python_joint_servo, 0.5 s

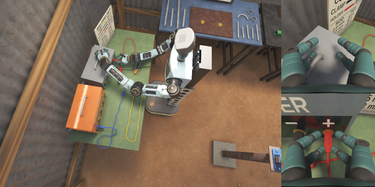R joints 19 6 -38 110 -21 -81 132, 560 -81 877, 81 -9 -58, -11 -99 1, 27, tips 19 -21 131, 19 22 131, -19 13 129, -19 -13 129. L joints 67 2 -37 53 70 -60 53, 684 -63 1005, 40 -76 -52, -89 -46 -1, 40, tips 19 28 131, 19 -28 131, -19 -36 132, -19 28 131. Torso joints 639. Base. Camera 306 642 2204, 0 -31 -95, -99 -14 5
right.servo_j([0.326, 0.108, -0.658, 1.922, -0.373, -1.419, 2.308])
right.gripper.move(0.027)
right.move_thumb(0.019, -0.021, 0.131)
right.move_index(0.019, 0.022, 0.131)
right.move_middle(-0.019, 0.013, 0.129)
right.move_ring(-0.019, -0.013, 0.129)
left.servo_j([1.165, 0.041, -0.649, 0.917, 1.220, -1.048, 0.923])
left.gripper.move(0.040)
left.move_thumb(0.019, 0.028, 0.131)
left.move_index(0.019, -0.028, 0.131)
left.move_middle(-0.019, -0.036, 0.132)
left.move_ring(-0.019, 0.028, 0.131)
torso.move(0.639)
base.move(0.000, 0.000, 0.000)

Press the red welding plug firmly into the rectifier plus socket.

right.servo_j([0.336, 0.107, -0.649, 1.898, -0.374, -1.392, 2.309])
right.move_middle(-0.019, -0.010, 0.117)
right.move_ring(-0.019, 0.010, 0.118)
left.servo_j([1.167, 0.040, -0.649, 0.909, 1.220, -1.049, 0.928])
left.move_middle(-0.019, -0.020, 0.130)
